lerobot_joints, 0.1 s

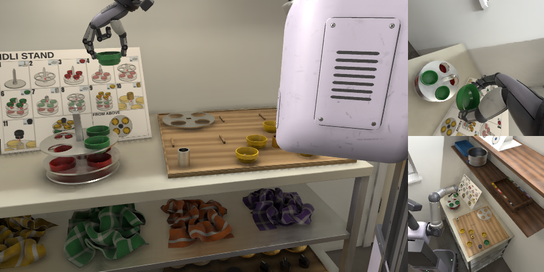R joints 154 -3 -22 98 55 -36 -89, 552 -246 285, 8 -19 -98, 87 49 -3, 54, tips 13 6 104, 20 72 105, 5 73 105, -8 35 49. Torso joints 796. Base. Camera 91 471 384, 28 -89 -35, -95 -30 0
{"j1.pos": 153.6, "j2.pos": -2.6, "j3.pos": -22.3, "j4.pos": 97.5, "j5.pos": 54.6, "j6.pos": -36.4, "j7.pos": -88.7, "grip.pos": 67, "thumb_x.pos": 12.7, "thumb_y.pos": 5.9, "thumb_z.pos": 104.5, "index_x.pos": 19.9, "index_y.pos": 72.4, "index_z.pos": 105.4, "middle_x.pos": 5.1, "middle_y.pos": 72.5, "middle_z.pos": 105.1, "ring_x.pos": -8.2, "ring_y.pos": 34.9, "ring_z.pos": 49.5, "t1.pos": 796.5, "forward.pos": 0.0, "left.pos": 0.0, "turn_left.pos": 0.0}

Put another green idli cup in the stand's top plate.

{"j1.pos": 145.4, "j2.pos": -4.7, "j3.pos": -14.5, "j4.pos": 88.1, "j5.pos": 56.3, "j6.pos": -37.0, "j7.pos": -90.3, "grip.pos": 49, "thumb_x.pos": 12.7, "thumb_y.pos": 10.9, "thumb_z.pos": 104.5, "index_x.pos": 19.6, "index_y.pos": 68.6, "index_z.pos": 105.4, "middle_x.pos": 5.2, "middle_y.pos": 69.7, "middle_z.pos": 105.4, "ring_x.pos": -8.2, "ring_y.pos": 34.9, "ring_z.pos": 49.4, "t1.pos": 796.2, "forward.pos": 0.0, "left.pos": 0.1, "turn_left.pos": 0.0}
